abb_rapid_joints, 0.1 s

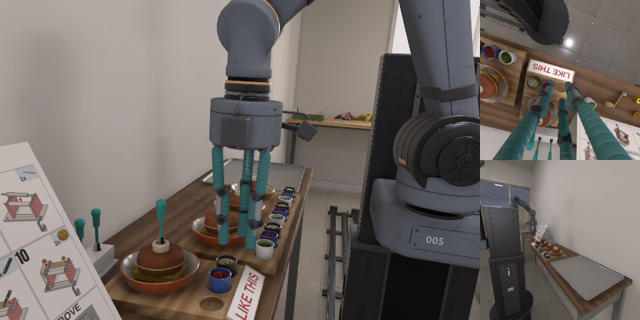R joints 18 63 7 124 -15 57 -68, 254 -313 133, 0 0 -100, 46 89 0, 32. Torso joints 748. Base. Camera 738 -190 359, -94 -25 -22, -27 96 5
MoveAbsJ [17.9,62.6,7.2,124.3,-14.9,56.6,-68.1], vmax, fine, tool0;
g_MoveTo 32.2;
Set_torso [748.5];
Set_base [0.0,0.0,0.0];

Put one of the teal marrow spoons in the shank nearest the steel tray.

MoveAbsJ [23.1,58.8,7.8,114.8,-17.5,66.7,-72.9], vmax, fine, tool0;
